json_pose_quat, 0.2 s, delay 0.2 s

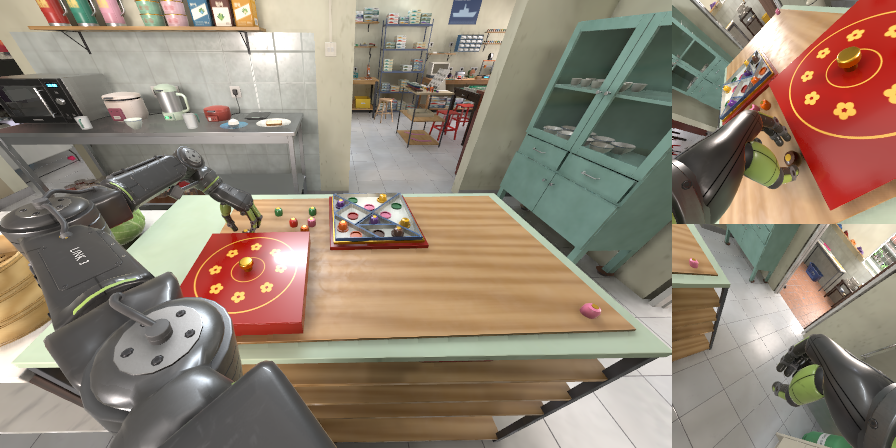R 288 -445 230, 0 0 -100, 97 -25 0, 15, tips 15 32 125, 21 62 125, 4 62 125, -12 62 122, -27 64 109. L 262 643 54, 0 1 -100, -71 70 1, 38, tips 15 -20 125, 24 -73 125, 7 -73 125, -10 -41 66, -22 -39 60. Base. Head 46 37. Camera 79 63 478, 56 57 -60, 71 -70 0
{"right": {"position": [0.288, -0.445, 0.230], "rotation": [0.001, -0.792, -0.611, 0.001], "gripper": 0.015, "thumb": [0.015, 0.032, 0.125], "index": [0.021, 0.062, 0.125], "middle": [0.004, 0.062, 0.125], "ring": [-0.012, 0.062, 0.122], "little": [-0.027, 0.064, 0.109]}, "left": {"position": [0.262, 0.643, 0.054], "rotation": [0.005, -0.385, 0.923, 0.005], "gripper": 0.038, "thumb": [0.015, -0.020, 0.125], "index": [0.024, -0.073, 0.125], "middle": [0.007, -0.073, 0.125], "ring": [-0.010, -0.041, 0.066], "little": [-0.022, -0.039, 0.060]}, "base": [0.000, 0.000, 0.000], "head": [0.795, 0.649]}

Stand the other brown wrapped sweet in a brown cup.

{"right": {"rotation": [0.002, -0.792, -0.611, 0.001], "middle": [0.004, 0.061, 0.126], "ring": [-0.013, 0.062, 0.122], "little": [-0.027, 0.064, 0.110]}, "left": {"position": [0.266, 0.649, 0.034], "rotation": [-0.001, -0.378, 0.926, 0.001], "gripper": 0.027, "thumb": [0.015, -0.027, 0.125], "index": [0.024, -0.069, 0.125], "middle": [0.007, -0.068, 0.125], "ring": [-0.010, -0.041, 0.065], "little": [-0.021, -0.039, 0.060]}}
